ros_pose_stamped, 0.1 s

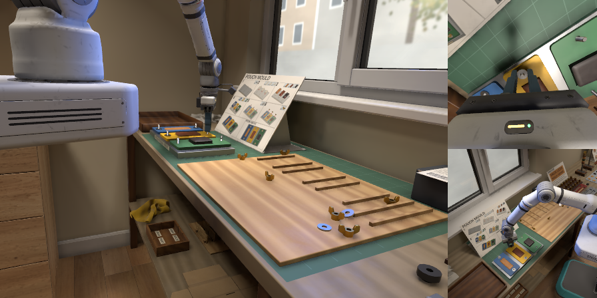R 624 275 58, 0 0 -100, -69 -72 0, 21. Base. Camera -95 -633 270, 64 73 -24, 76 -65 5
pose: {position: {x: 0.6239, y: 0.2752, z: 0.0584}, orientation: {x: -0.927, y: 0.374, z: -0.001, w: 0.002}}
gripper: {position: 0.0214}
base: {forward: 0.0000, left: 0.0000, turn_left: 0.000}

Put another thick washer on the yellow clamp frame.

pose: {position: {x: 0.6240, y: 0.2752, z: 0.0495}, orientation: {x: -0.927, y: 0.375, z: -0.001, w: 0.001}}
gripper: {position: 0.0000}
